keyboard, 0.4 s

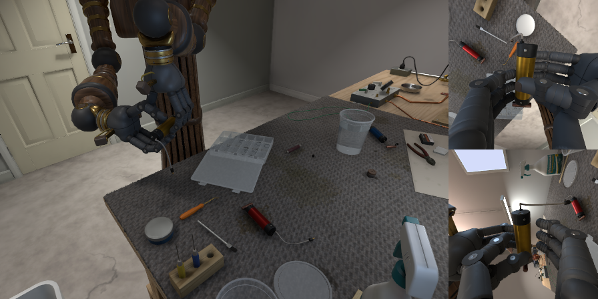R -158 280 553, 94 0 -34, 0 100 0, 44, tips 0 -32 145, 23 30 146, 0 30 146, -23 30 146. L -144 275 575, 0 100 0, -94 0 34, 22, tips 0 21 144, 23 -19 147, 0 -19 147, -23 -19 147. Camera 543, -2 53 85, 100 4 0

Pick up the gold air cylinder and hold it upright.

R> x8 thumb 0 4 0 index 0 -4 0 middle 0 -4 0 ring 0 -4 0 L> x15
